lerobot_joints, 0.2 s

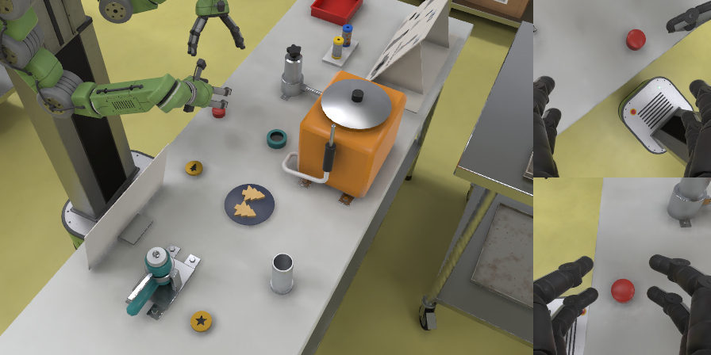R joints -12 -18 30 99 86 -113 62, 399 61 103, 3 77 -63, 100 -4 0, 54, tips 18 -35 146, 18 35 147, -18 34 147, -18 -34 146. L joints 29 -43 48 119 144 158 149, 335 197 138, 27 -41 -87, -67 -73 13, 126, tips 18 74 147, 18 -74 147, -18 -74 147, -18 74 147. Torso joints 771. Base. Camera 1018 -895 1187, -26 55 -80, 90 43 0
{"right_j1.pos": -11.7, "right_j2.pos": -18.0, "right_j3.pos": 29.9, "right_j4.pos": 98.7, "right_j5.pos": 86.0, "right_j6.pos": -113.5, "right_j7.pos": 62.1, "right_grip.pos": 43, "right_thumb_x.pos": 18.4, "right_thumb_y.pos": -35.3, "right_thumb_z.pos": 146.5, "right_index_x.pos": 18.4, "right_index_y.pos": 34.5, "right_index_z.pos": 146.5, "right_middle_x.pos": -18.4, "right_middle_y.pos": 34.5, "right_middle_z.pos": 146.5, "right_ring_x.pos": -18.4, "right_ring_y.pos": -34.5, "right_ring_z.pos": 146.5, "left_j1.pos": 28.5, "left_j2.pos": -42.7, "left_j3.pos": 47.7, "left_j4.pos": 118.7, "left_j5.pos": 144.2, "left_j6.pos": 157.9, "left_j7.pos": 148.6, "left_grip.pos": 100, "left_thumb_x.pos": 18.4, "left_thumb_y.pos": 74.0, "left_thumb_z.pos": 146.6, "left_index_x.pos": 18.4, "left_index_y.pos": -74.1, "left_index_z.pos": 146.5, "left_middle_x.pos": -18.4, "left_middle_y.pos": -74.1, "left_middle_z.pos": 146.5, "left_ring_x.pos": -18.4, "left_ring_y.pos": 74.1, "left_ring_z.pos": 146.5, "t1.pos": 770.6, "forward.pos": 0.0, "left.pos": 0.0, "turn_left.pos": 0.0}

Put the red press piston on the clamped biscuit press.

{"right_j1.pos": -13.1, "right_j2.pos": -17.2, "right_j3.pos": 28.2, "right_j4.pos": 97.3, "right_j5.pos": 85.5, "right_j6.pos": -110.5, "right_j7.pos": 58.2, "right_grip.pos": 43, "right_thumb_x.pos": 18.4, "right_thumb_y.pos": -35.4, "right_thumb_z.pos": 146.5, "right_index_x.pos": 18.4, "right_index_y.pos": 35.5, "right_index_z.pos": 146.6, "right_middle_x.pos": -18.4, "right_middle_y.pos": 35.5, "right_middle_z.pos": 146.6, "right_ring_x.pos": -18.4, "right_ring_y.pos": -34.5, "right_ring_z.pos": 146.6, "left_j1.pos": 28.6, "left_j2.pos": -42.7, "left_j3.pos": 47.7, "left_j4.pos": 118.7, "left_j5.pos": 144.3, "left_j6.pos": 157.9, "left_j7.pos": 148.6, "left_grip.pos": 100, "left_thumb_x.pos": 18.4, "left_thumb_y.pos": 74.0, "left_thumb_z.pos": 146.6, "left_index_x.pos": 18.4, "left_index_y.pos": -74.1, "left_index_z.pos": 146.5, "left_middle_x.pos": -18.4, "left_middle_y.pos": -74.1, "left_middle_z.pos": 146.5, "left_ring_x.pos": -18.4, "left_ring_y.pos": 74.1, "left_ring_z.pos": 146.5, "t1.pos": 770.6, "forward.pos": 0.0, "left.pos": 0.1, "turn_left.pos": 0.0}
